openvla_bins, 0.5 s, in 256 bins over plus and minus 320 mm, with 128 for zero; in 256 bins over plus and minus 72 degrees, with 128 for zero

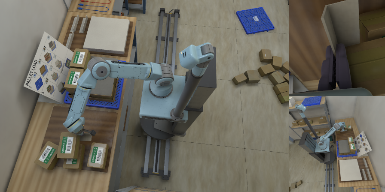R -385 232 1272, -2 46 89, -2 89 -46, 2. Base. Camera 1391, 0 -39 -92

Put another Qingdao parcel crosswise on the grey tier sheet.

128 126 125 126 128 128 0 128 128 128
